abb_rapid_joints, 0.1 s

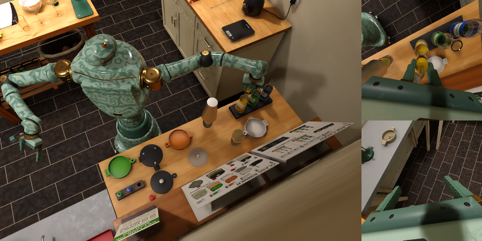R joints 86 78 -88 126 71 -91 -73, 478 -399 201, 58 -27 -77, -41 -91 1, 110. L joints 90 124 -75 55 130 -125 -31, -26 791 268, -2 0 -100, 10 99 0, 29. Torso joints 374. Base. Camera 790 476 1444, -44 -5 -90, -11 99 0
T_ROB_R: MoveAbsJ [85.7,77.5,-88.2,126.4,71.4,-91.0,-73.3], vmax, fine, tool0;
T_ROB_R: g_MoveTo 110.0;
T_ROB_L: MoveAbsJ [89.6,124.0,-75.1,55.0,129.6,-125.4,-30.9], vmax, fine, tool0;
T_ROB_L: g_MoveTo 28.7;
Set_torso [374.3];
Set_base [0.0,0.0,0.0];

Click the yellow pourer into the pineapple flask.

T_ROB_L: MoveAbsJ [89.7,124.0,-75.3,55.1,129.5,-125.3,-30.9], vmax, fine, tool0;
T_ROB_L: g_MoveTo 0.0;
Set_base [0.1,-0.1,0.0];
